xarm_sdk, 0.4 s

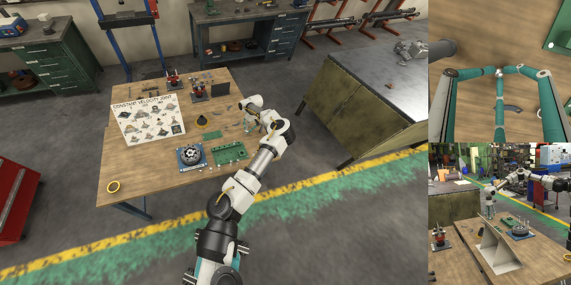R -15 -869 16, 0 0 -100, 97 25 0, 16, tips 0 -16 198, 12 7 199, -12 8 199. Base. Head -76 56. Camera 44 -82 987, 14 -54 -83, -97 -24 0
arm.set_servo_cartesian([-15.1, -868.6, 15.7, -179.9, -0.1, 104.7])
arm.set_gripper_position(80)
arm.move_thumb(0.0, -15.7, 198.5)
arm.move_index(11.8, 7.3, 198.6)
arm.move_middle(-12.1, 7.5, 198.5)
base.move(0.0, 0.0, 0.0)
head.move(-75.9, 56.0)

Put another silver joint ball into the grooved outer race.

arm.set_servo_cartesian([-2.0, -857.6, 30.1, -179.9, -0.1, 104.7])
arm.set_gripper_position(8)
arm.move_thumb(0.0, -1.7, 193.9)
arm.move_index(-5.7, -3.2, 191.7)
arm.move_middle(5.5, -3.1, 191.6)
base.move(0.1, 0.0, 0.0)
